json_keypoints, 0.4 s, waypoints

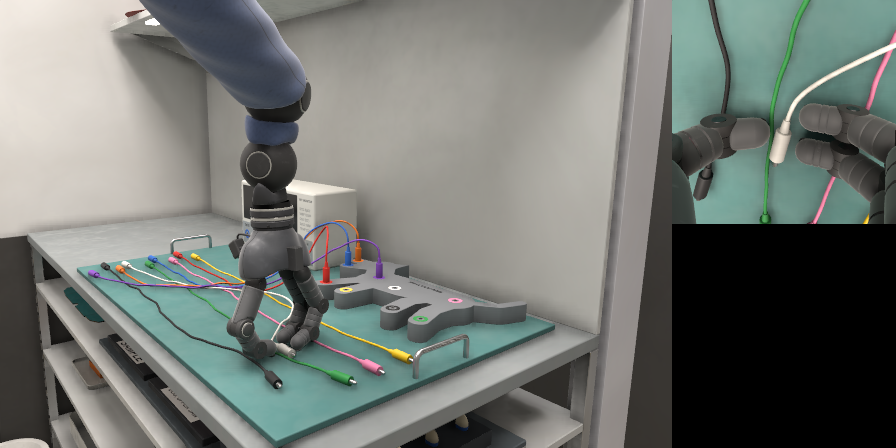R 721 91 905, 5 -5 -100, 60 80 -1, 20, tips 0 -22 159, 15 20 159, -15 20 160. Base. Camera 853 -629 1230, -7 98 -19, 100 7 0
{"arm": {"points": [714.9, 96.6, 1024.5, 709.0, 75.0, 904.9, 733.1, 107.3, 904.7], "thumb": [0.0, -22.5, 158.6], "index": [15.2, 20.5, 159.4], "middle": [-15.2, 20.4, 160.1]}, "base": [0.0, 0.0, 0.000]}

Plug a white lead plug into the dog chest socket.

{"arm": {"points": [714.7, 96.2, 1023.7, 712.5, 78.9, 904.1, 729.5, 101.6, 903.9], "thumb": [0.0, -16.1, 158.6], "index": [15.2, 14.4, 160.1], "middle": [-15.2, 12.8, 160.1]}}
